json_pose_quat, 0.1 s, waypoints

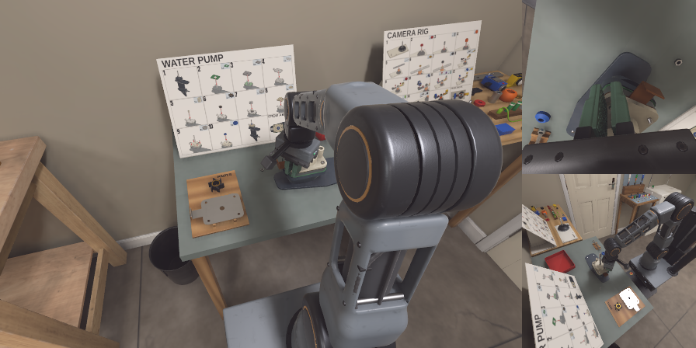R 435 -49 96, 0 1 -100, 76 65 0, 9. Base. Head -14 49. Camera 16 147 590, 64 -16 -75, -25 -97 0
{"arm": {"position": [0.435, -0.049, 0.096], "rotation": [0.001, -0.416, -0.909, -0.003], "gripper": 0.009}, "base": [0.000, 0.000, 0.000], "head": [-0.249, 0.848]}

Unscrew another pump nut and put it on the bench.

{"arm": {"position": [0.430, -0.058, 0.097], "rotation": [-0.003, -0.066, -0.998, -0.002], "gripper": 0.000}, "head": [-0.244, 0.847]}
